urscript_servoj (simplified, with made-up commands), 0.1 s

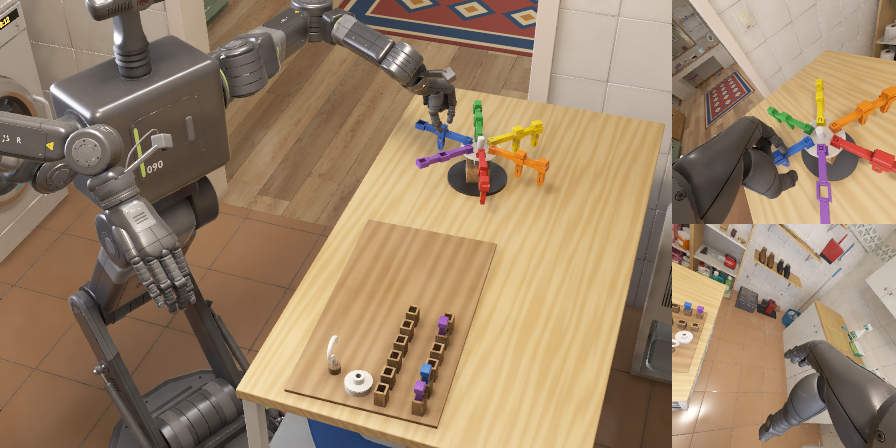R joints -14 135 31 114 106 -55 49, 430 -256 378, 0 0 -100, 100 0 0, 96, tips 15 -12 123, 21 106 124, 4 106 125, -13 107 122, -28 104 102. L joints 105 116 -106 122 45 -94 110, 217 623 153, 18 3 -98, 20 -98 0, 16, tips 15 -25 124, 15 -69 125, 7 -44 68, -10 -42 59, -22 -40 54. Torso joints 374. Base. Camera 1416 -774 1352, -58 51 -63, 68 73 -3
right: servoj([-0.2377, 2.3504, 0.5390, 1.9887, 1.8583, -0.9586, 0.8586])
right: rq_move(0)
right: set_thumb([0.015, -0.012, 0.123])
right: set_index([0.021, 0.106, 0.124])
right: set_middle([0.004, 0.106, 0.125])
right: set_ring([-0.013, 0.107, 0.122])
right: set_little([-0.028, 0.104, 0.102])
left: servoj([1.8378, 2.0312, -1.8487, 2.1323, 0.7850, -1.6439, 1.9146])
left: rq_move(212)
left: set_thumb([0.015, -0.025, 0.124])
left: set_index([0.015, -0.069, 0.125])
left: set_middle([0.007, -0.044, 0.068])
left: set_ring([-0.010, -0.042, 0.059])
left: set_little([-0.022, -0.040, 0.054])
set_torso([0.374])
set_base([0.000, 0.000, 0.0000])

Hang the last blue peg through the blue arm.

left: servoj([1.8307, 1.8741, -1.8999, 2.1670, 0.7954, -1.6341, 2.0215])
left: rq_move(210)
left: set_thumb([0.015, -0.024, 0.124])
left: set_middle([0.006, -0.044, 0.074])
left: set_ring([-0.010, -0.040, 0.064])
left: set_little([-0.021, -0.040, 0.058])
set_base([0.000, 0.000, -0.0001])
